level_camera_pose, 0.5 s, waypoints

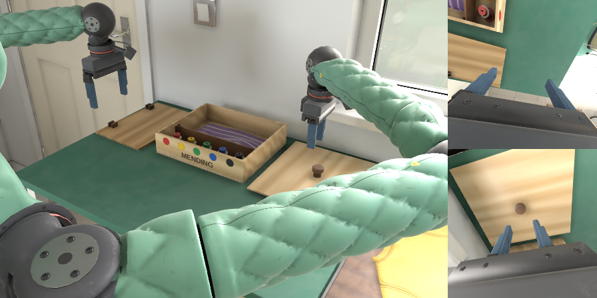R 245 548 1013, 0 100 1, -55 1 -84, 44. L -316 468 1111, 1 100 0, -54 1 -84, 102. Base. Camera 671, 0 50 87, 100 0 0
R561637503500600501445501416044 L421617528501600500446501416102 B500500500

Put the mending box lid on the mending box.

R565642501500600500445500416047 L406612520501600500446500416108
